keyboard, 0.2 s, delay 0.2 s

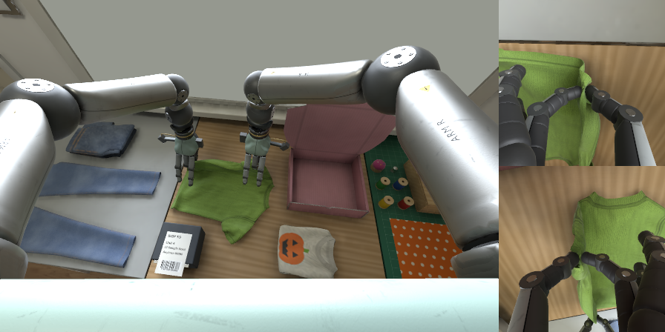R 26 659 431, -2 100 -9, -21 -9 -97, 1, tips 0 -12 144, 23 78 145, 0 6 144, -23 80 145. L -207 697 458, -2 99 -10, 20 10 98, 0, tips 0 11 144, 23 -77 145, 0 -6 144, -23 -89 140. Base. Head 0 57. Camera 749, 0 84 54, 100 0 0

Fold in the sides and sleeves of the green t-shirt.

R> a3 f8 s14 x1 L> a1 f3 s7 x1
